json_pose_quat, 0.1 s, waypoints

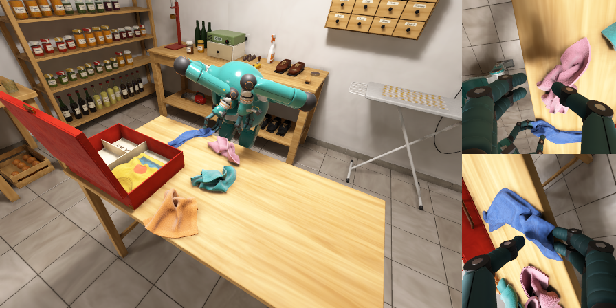R 403 34 32, 59 -27 -76, -69 32 -65, 38, tips 0 -28 145, 12 27 146, -12 27 146. L 443 273 140, -1 -1 -100, 99 -17 -1, 35, tips 0 27 145, 12 -25 147, -12 -26 147. Base. Camera 1271 660 714, -68 -37 -63, -51 86 5
{"right": {"position": [0.403, 0.034, 0.032], "rotation": [0.188, -0.507, 0.789, -0.292], "gripper": 0.038, "thumb": [0.000, -0.028, 0.145], "index": [0.012, 0.027, 0.146], "middle": [-0.012, 0.027, 0.146]}, "left": {"position": [0.443, 0.273, 0.140], "rotation": [0.000, 0.765, 0.644, -0.005], "gripper": 0.035, "thumb": [0.000, 0.027, 0.145], "index": [0.012, -0.025, 0.147], "middle": [-0.012, -0.026, 0.147]}, "base": [0.000, 0.000, 0.000]}

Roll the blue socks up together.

{"right": {"position": [0.404, 0.032, 0.034], "rotation": [0.174, -0.494, 0.802, -0.286], "thumb": [0.000, -0.028, 0.146]}, "left": {"position": [0.443, 0.273, 0.139], "rotation": [0.000, 0.762, 0.648, -0.005]}, "base": [0.001, 0.000, 0.000]}
